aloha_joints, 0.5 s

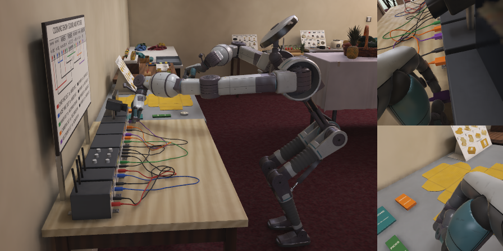R joints 150 73 -110 137 -134 84 -40, 682 -311 183, 54 30 -79, 50 -87 1, 0, tips 30 54 100, 26 60 154, 9 54 93. L joints 121 -1 -87 35 48 -106 140, 1004 65 35, 29 8 -96, 22 -98 -1, 3, tips 23 -43 132, 27 -78 136, 9 -56 79. Torso joints 291. Base. Camera 864 2251 702, -8 -95 -30, -100 8 0
[2.106, -0.023, -1.518, 0.619, 0.829, -1.857, 2.447, 0.03, 0.023, -0.043, 0.132, 0.027, -0.078, 0.136, 0.009, -0.056, 0.079, 2.619, 1.280, -1.913, 2.391, -2.332, 1.458, -0.701, 0.00, 0.030, 0.054, 0.100, 0.026, 0.060, 0.154, 0.009, 0.054, 0.093, 0.291, 0.000, 0.000, 0.000]

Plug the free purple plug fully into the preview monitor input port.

[2.108, -0.077, -1.531, 0.508, 0.816, -1.828, 2.404, 0.00, 0.027, -0.062, 0.123, 0.030, -0.058, 0.125, 0.009, -0.055, 0.078, 2.617, 1.279, -1.914, 2.388, -2.333, 1.455, -0.701, 0.00, 0.030, 0.055, 0.100, 0.025, 0.060, 0.154, 0.009, 0.054, 0.093, 0.291, 0.000, 0.000, 0.000]
